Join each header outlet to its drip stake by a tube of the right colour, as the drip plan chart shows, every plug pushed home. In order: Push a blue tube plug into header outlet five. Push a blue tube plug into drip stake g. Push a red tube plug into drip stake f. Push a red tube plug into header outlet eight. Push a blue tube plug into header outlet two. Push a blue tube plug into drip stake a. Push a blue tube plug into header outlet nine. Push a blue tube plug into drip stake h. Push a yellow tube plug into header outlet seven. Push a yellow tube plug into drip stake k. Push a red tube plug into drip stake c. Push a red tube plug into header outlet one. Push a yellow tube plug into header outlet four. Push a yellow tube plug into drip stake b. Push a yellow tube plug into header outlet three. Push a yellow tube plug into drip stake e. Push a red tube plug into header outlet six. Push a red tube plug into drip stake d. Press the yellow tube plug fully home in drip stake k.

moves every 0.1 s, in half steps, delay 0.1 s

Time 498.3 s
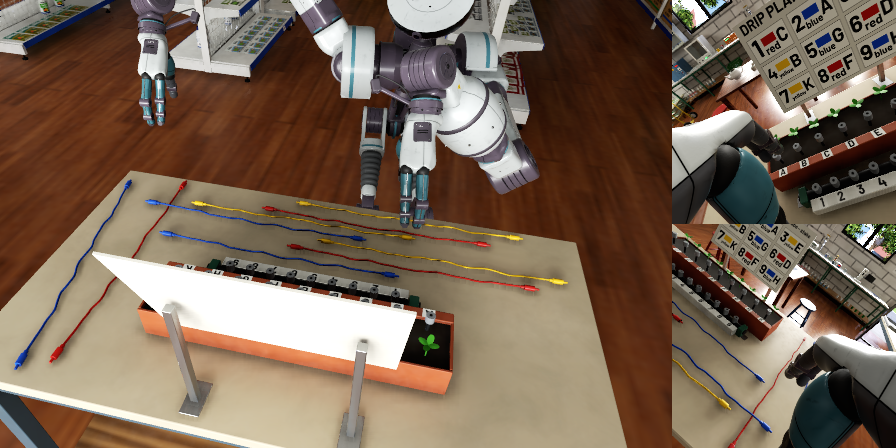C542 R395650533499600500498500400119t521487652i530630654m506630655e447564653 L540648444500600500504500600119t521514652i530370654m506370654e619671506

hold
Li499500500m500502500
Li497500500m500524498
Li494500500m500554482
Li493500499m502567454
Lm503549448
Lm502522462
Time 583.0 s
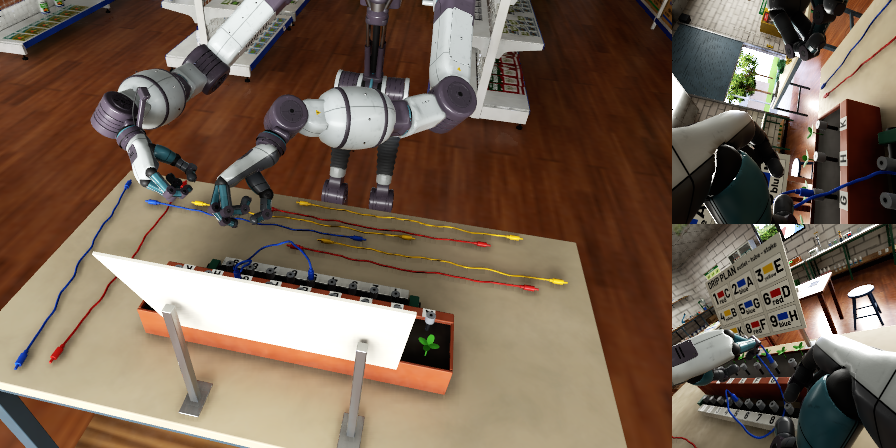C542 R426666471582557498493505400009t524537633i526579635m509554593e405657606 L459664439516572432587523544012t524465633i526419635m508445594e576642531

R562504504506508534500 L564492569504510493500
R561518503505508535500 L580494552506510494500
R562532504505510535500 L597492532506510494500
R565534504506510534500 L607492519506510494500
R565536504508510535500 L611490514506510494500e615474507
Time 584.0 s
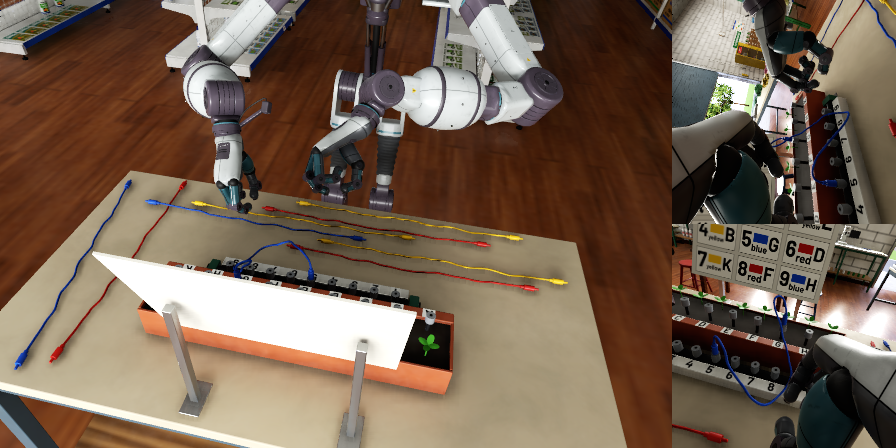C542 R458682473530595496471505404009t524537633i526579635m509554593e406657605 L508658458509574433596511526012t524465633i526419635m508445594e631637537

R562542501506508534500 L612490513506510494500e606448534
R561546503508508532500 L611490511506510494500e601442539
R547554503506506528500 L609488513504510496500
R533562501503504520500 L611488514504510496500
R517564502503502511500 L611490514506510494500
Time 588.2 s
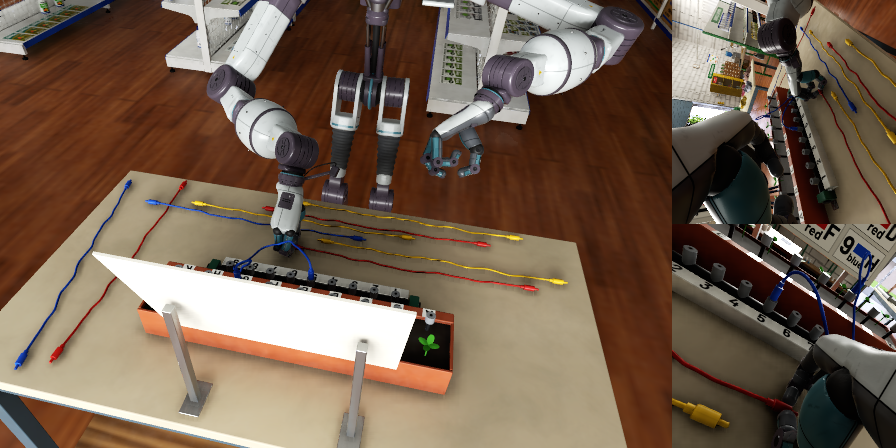C542 R479715471500600500471500404000t524545632i527571634m509554588e426667595 L569652467503577436600501505012t524465633i526419635m508445594e685607568

R501468501500500497500t502511495m500500496 L469490512e488500483
R504452501500498492500m500500496 L457486517e482502478
R507444504498496482500 L447484521
R509440505496496472500m500500497 L444482521
R512448508496494466500e475494520 L444486521
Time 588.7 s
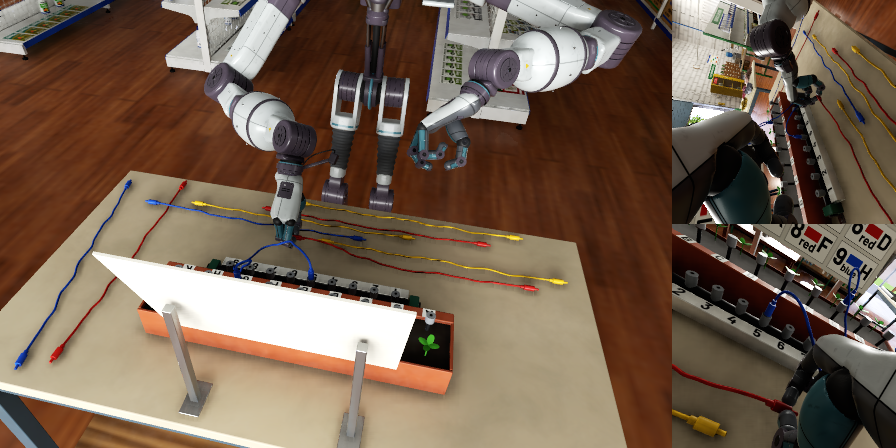C542 R480705471507600499472501404000t524545632i527571634m509554582e423666595 L560649470503576436600501505012t524465633i526419635m508445594e681608563

R511450505496492463500m500501498 L443484523
R510448504495494462500 L444482521
R511452505496494460500m500502499 L444484521
R511452505496494460500 L441482521
R510452504495494462500 L442480520
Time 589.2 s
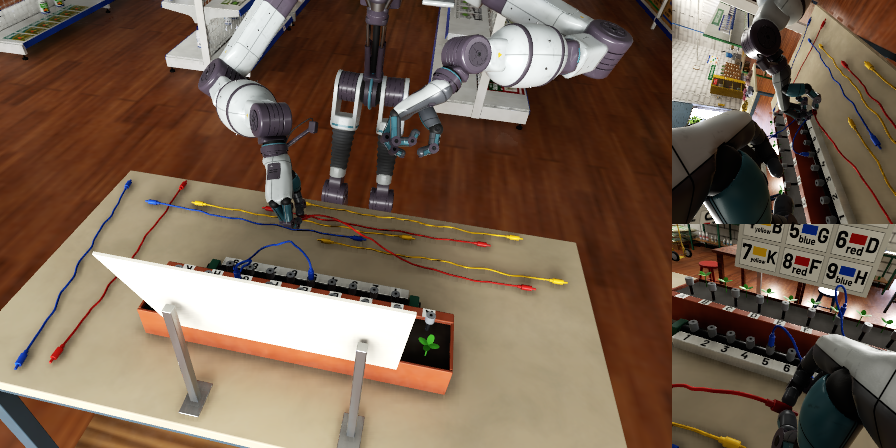C542 R485691473538592497479506402000t524545632i527571634m509555579e418665601 L545644476503577436600501505012t524465633i526419635m508445594e673612555

R511456505495494462500 L444482521
R514462505496492460500 L443482523
R516466507496492460500 L443484523e455504463
R516468507493494461500 L444484521
R517470508493494461500 L444482521
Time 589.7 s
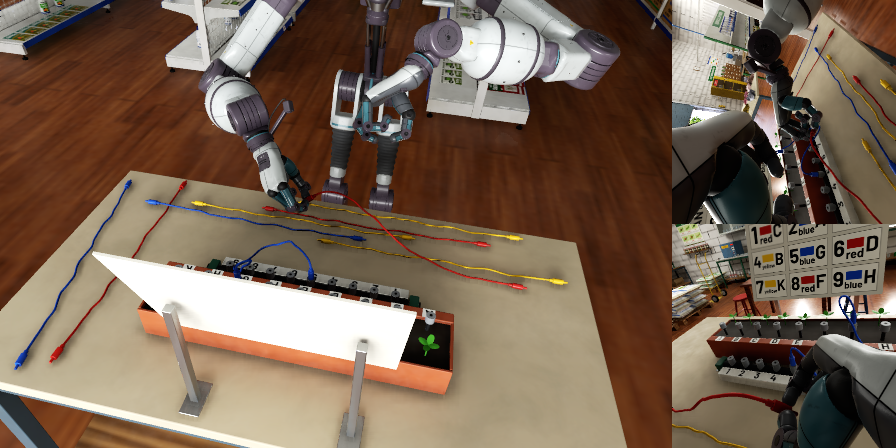C542 R490679474568574497488508401000t524545632i527571634m509556579e417668606 L529639482503577436600501505012t524465633i526419635m508445594e662615546

R517468508495494462500 L444482521
R519468507496494460500 L445484520
R519472507496494460500 L447488518
R520474508495494462500 L454498508
R521470507495494462500 L462506497
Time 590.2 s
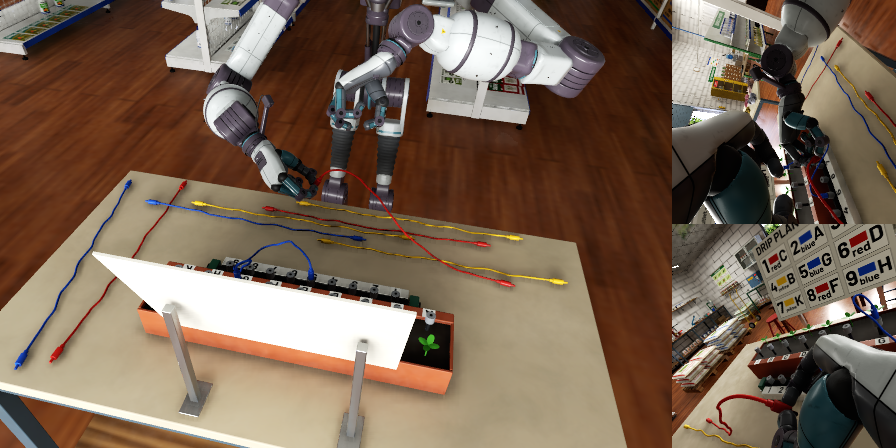C542 R496669476589546499496506400000t524545632i527571634m509556579e422674611 L515635487503577436600501505012t524465633i526419635m508445594e649617537

R521470507495492462500 L467516488
R521472507495492462500 L471522481
R521474507496494463500 L475524477
R521478507496494466500 L477526478
R516482504497496475500 L477524481
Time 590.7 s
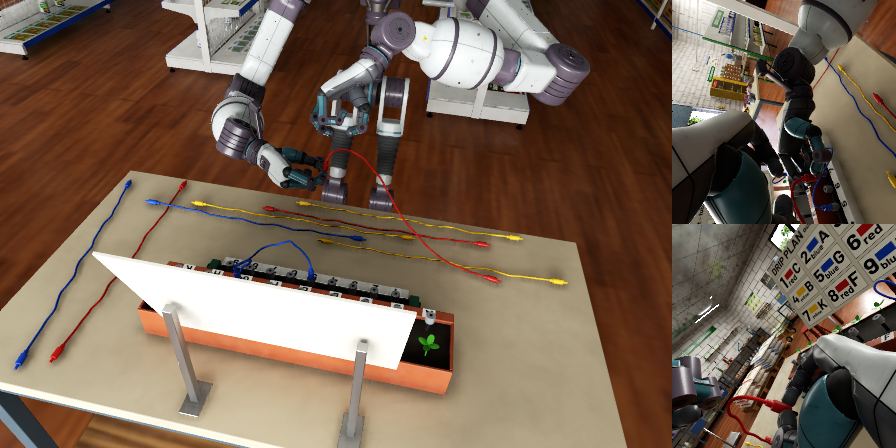C542 R502660478599514503503502400000t524545632i527571634m509556579e433682613 L506639484503577436600501505012t524465633i526419635m508445594e640620533

R509490503498498484500 L478522482
R504494501500498492500 L483516486
L488510492
L494504494
hold
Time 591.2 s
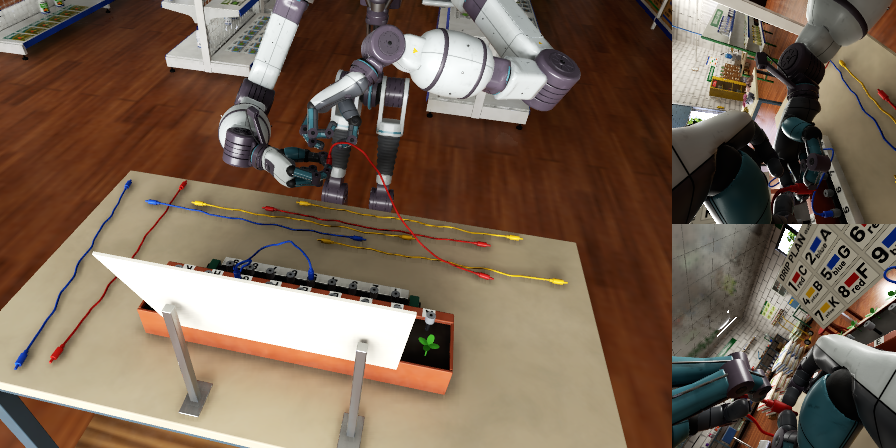C542 R504656479600500506506500400000t524545632i527571634m509556579e440685613 L501644480503577436600501505012t524465633i526419635m508445594e635623532

hold
hold
hold
hold
hold
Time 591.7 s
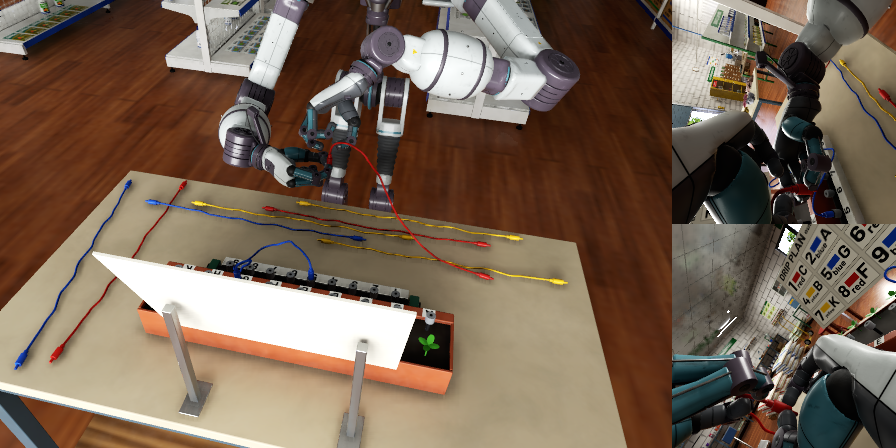C542 R504656479600500506506500400000t524545632i527571634m509556579e440685613 L501644479503577436600501505012t524465633i526419635m508445594e635623532

hold
hold
L500508497497500503500
L498518496490502507500
L500530494485502513500
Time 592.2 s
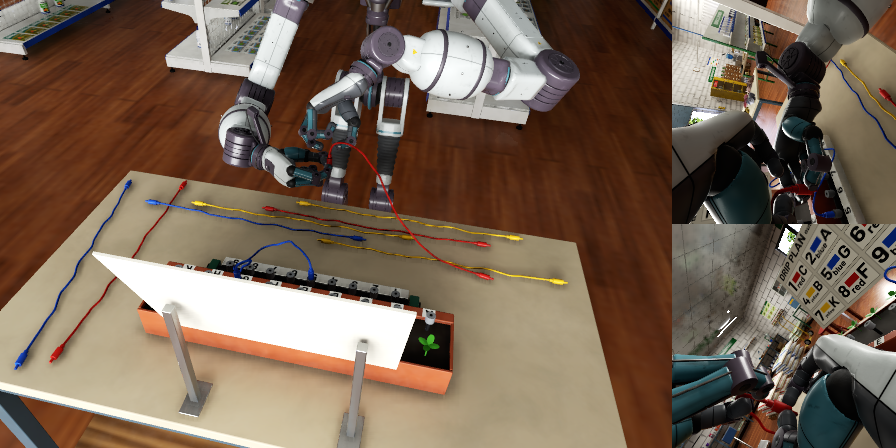C542 R504656479600500506506500400000t524545632i527571634m509556579e440685613 L501645479502576435600502505012t524465633i526419635m508445594e635624532

L501534493482502516500e526538530
L503530491483502515500
L500520494488502510500
L500514497m501500500
Rt502510496i502488494 L499506499496500502500
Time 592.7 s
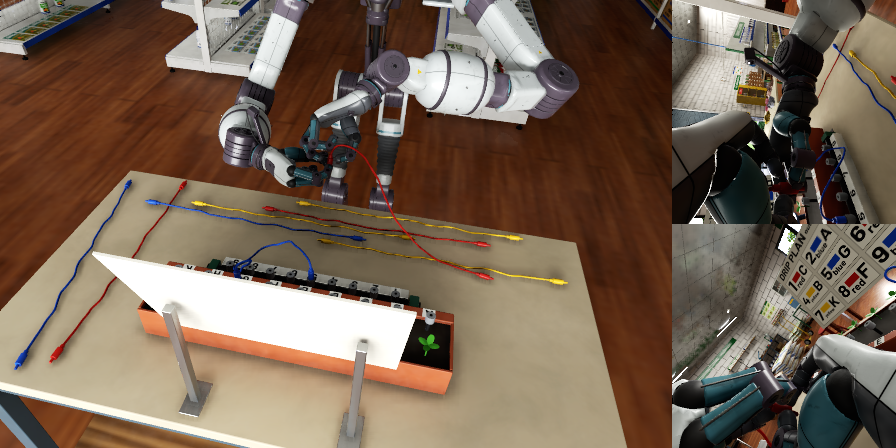C542 R504656479600500506506500400000t524545632i527571634m509556579e440685613 L500651477493567426599513503012t524465633i526419635m508445593e640632539

hold
Rt503511495i503487493 L500502500
hold
hold
Lm500501500
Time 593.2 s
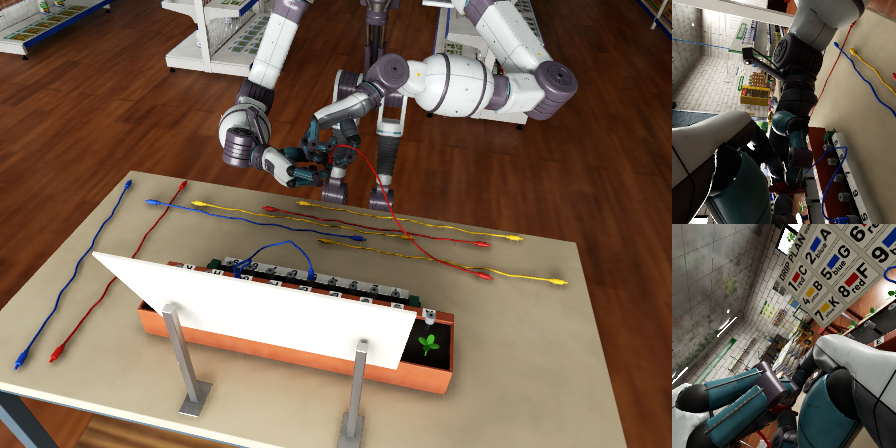C542 R504656479600500506506500400000t524545632i529570635m509556579e440685613 L500652477493565425599514502012t524465633i526419635m509445593e640633539

Li500501500
Lt500496500i500505500m499500500
Li501505500
Lt500496500i501505500
Lt500502500i501505500m500500501
